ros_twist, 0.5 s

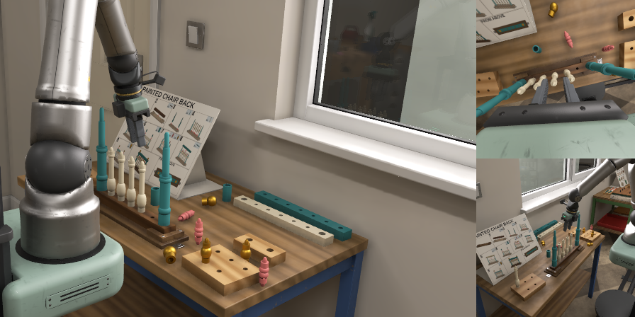R 402 264 228, 20 -3 -98, -17 -99 0, 30. Base. Camera -441 -921 657, 68 66 -31, 71 -70 7

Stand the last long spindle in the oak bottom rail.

twist: {linear: {x: 0.075, y: 0.215, z: 0.042}, angular: {x: 0.05, y: -0.05, z: 0.87}}
gripper: {position: 0.030}
cmd_vel: {linear: {x: 0.000, y: 0.000}, angular: {z: 0.000}}
